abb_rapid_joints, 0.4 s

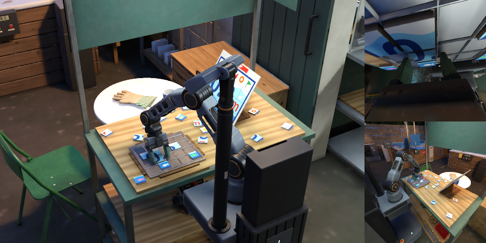R joints -23 37 99 12 71 17, 411 187 55, -48 0 -88, -2 -100 0, 62. Torso joints 493. Base. Camera -1122 898 1419, 72 -39 -57, -48 -88 -1
MoveAbsJ [-22.9,36.9,98.6,11.6,71.2,17.5], vmax, fine, tool0;
g_MoveTo 61.9;
Set_torso [492.7];
Set_base [0.0,0.0,0.0];

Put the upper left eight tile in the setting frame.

MoveAbsJ [-20.7,34.0,96.3,8.7,73.2,15.6], vmax, fine, tool0;
Set_base [0.1,0.0,0.0];
